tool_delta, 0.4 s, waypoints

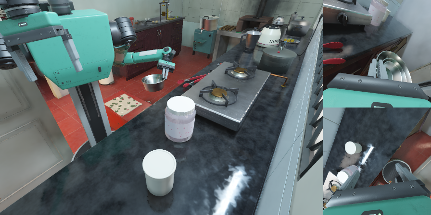R -267 176 379, 18 97 -16, -98 17 -9, 110. L 14 489 950, -12 42 -90, -96 -28 0, 7. Camera 1397, 0 61 79, 100 1 0

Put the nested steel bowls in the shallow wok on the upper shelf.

R500501505500500500500 L381464486536504481493
